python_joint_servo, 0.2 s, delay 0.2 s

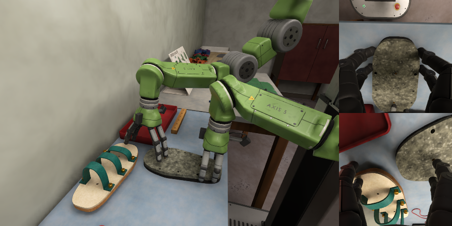R joints -33 10 32 54 152 106 19, 494 107 825, 6 16 -98, -94 33 0, 126, tips 18 -74 147, 18 74 147, -18 74 147, -18 -75 147. L joints -24 -42 30 111 39 -118 -27, 271 118 807, 5 0 -100, 1 100 0, 70, tips 19 45 146, 18 -41 146, -18 -50 148, -18 52 147. Torso joints 759. Base. Camera 285 569 1224, 23 -85 -47, -96 -27 2
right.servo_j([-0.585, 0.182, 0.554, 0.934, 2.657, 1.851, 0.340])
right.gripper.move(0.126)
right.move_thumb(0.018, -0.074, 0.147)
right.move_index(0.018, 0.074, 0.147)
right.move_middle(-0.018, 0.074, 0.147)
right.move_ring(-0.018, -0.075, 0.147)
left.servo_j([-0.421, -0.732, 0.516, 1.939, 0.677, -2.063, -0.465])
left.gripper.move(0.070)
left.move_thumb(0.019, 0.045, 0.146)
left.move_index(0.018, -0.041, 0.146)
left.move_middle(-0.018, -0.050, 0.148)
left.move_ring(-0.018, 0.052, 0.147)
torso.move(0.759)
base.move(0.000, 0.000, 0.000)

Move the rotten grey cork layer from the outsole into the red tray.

right.servo_j([-0.579, 0.192, 0.528, 0.923, 2.671, 1.805, 0.356])
right.move_index(0.018, 0.075, 0.147)
right.move_ring(-0.018, -0.074, 0.147)
left.servo_j([-0.418, -0.732, 0.525, 1.937, 0.688, -2.080, -0.458])
left.gripper.move(0.055)
left.move_thumb(0.019, 0.019, 0.142)
left.move_index(0.019, -0.001, 0.135)
left.move_middle(-0.017, -0.012, 0.142)
left.move_ring(-0.017, 0.009, 0.140)
